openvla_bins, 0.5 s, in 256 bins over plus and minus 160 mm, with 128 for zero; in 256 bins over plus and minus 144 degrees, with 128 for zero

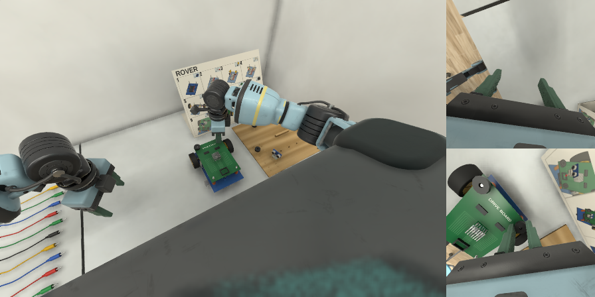R -19 -46 690, 0 59 81, -4 -81 59, 23. L -308 138 469, 0 58 81, 1 -81 58, 78. Base. Camera 1371, 0 -59 -81

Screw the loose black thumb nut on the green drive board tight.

127 128 128 128 118 114 76 128 128 128 128 128 128 180 128 128 128
